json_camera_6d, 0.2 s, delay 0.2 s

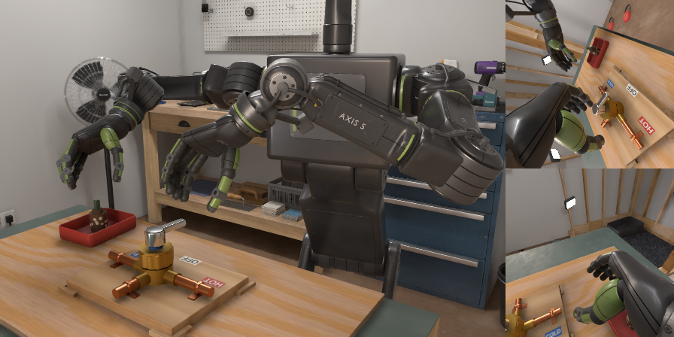R -295 16 876, 16 90 -40, -97 6 -24, 66, tips 15 6 124, 21 88 126, 4 87 125, -13 88 122, -27 90 109. L -86 46 736, -32 94 -10, 74 19 -65, 55, tips 15 -12 125, 21 -82 125, 4 -82 125, -12 -83 122, -27 -85 110. Base. Camera 405, -1 -97 -26
{"right": {"position": [-0.295, 0.016, 0.876], "rotation": [0.191, -0.430, -0.883, -0.969, 0.064, -0.240], "gripper": 0.066, "thumb": [0.015, 0.006, 0.124], "index": [0.021, 0.088, 0.126], "middle": [0.004, 0.087, 0.125], "ring": [-0.013, 0.088, 0.122], "little": [-0.027, 0.090, 0.109]}, "left": {"position": [-0.086, 0.046, 0.736], "rotation": [0.592, 0.283, 0.755, 0.738, 0.185, -0.649], "gripper": 0.055, "thumb": [0.015, -0.012, 0.125], "index": [0.021, -0.082, 0.125], "middle": [0.004, -0.082, 0.125], "ring": [-0.012, -0.083, 0.122], "little": [-0.027, -0.085, 0.110]}, "base": [0.000, 0.000, 0.000]}

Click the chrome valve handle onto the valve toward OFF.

{"right": {"position": [-0.296, 0.016, 0.876], "rotation": [0.190, -0.430, -0.883, -0.969, 0.064, -0.239], "gripper": 0.067, "thumb": [0.015, 0.005, 0.124], "index": [0.021, 0.088, 0.126], "middle": [0.004, 0.088, 0.126], "ring": [-0.013, 0.088, 0.122], "little": [-0.027, 0.090, 0.109]}, "left": {"position": [-0.026, 0.030, 0.749], "rotation": [0.599, 0.464, 0.652, 0.650, 0.194, -0.735], "gripper": 0.055, "thumb": [0.015, -0.012, 0.124], "index": [0.021, -0.082, 0.125], "middle": [0.004, -0.082, 0.125], "ring": [-0.012, -0.083, 0.122], "little": [-0.027, -0.084, 0.110]}, "base": [0.000, 0.000, 0.000]}
